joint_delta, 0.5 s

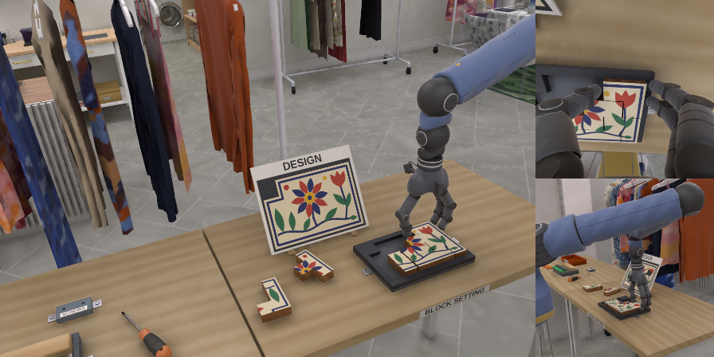R joints 112 49 -124 127 -68 1 -85, 597 -276 43, 0 0 -100, -35 -93 0, 78, tips 0 -51 177, 15 50 178, -15 50 178. Torso joints 670. Base. Camera 103 671 764, 67 -57 -48, -67 -73 -8

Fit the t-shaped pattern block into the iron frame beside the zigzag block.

R531494510504488536506481t500507500i500493500m500493500 T501
